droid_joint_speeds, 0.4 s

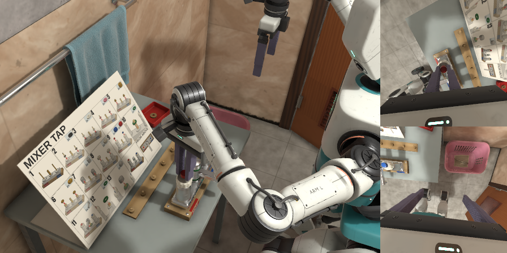R joints 128 25 -91 92 125 -103 71, 389 -86 269, 0 0 -100, 0 -100 0, 128. L joints 110 63 -91 98 101 -105 -67, 444 353 151, 0 0 -100, 97 -23 0, 21. Torso joints 197. Camera 167 950 942, 30 -66 -69, -89 -45 4

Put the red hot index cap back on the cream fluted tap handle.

[0.00, 0.00, 0.00, 0.00, 0.00, 0.00, 0.00, 0.00, 0.05, 0.01, -0.11, 0.01, 0.01, 0.06, 0.56, 1.00, -0.001]
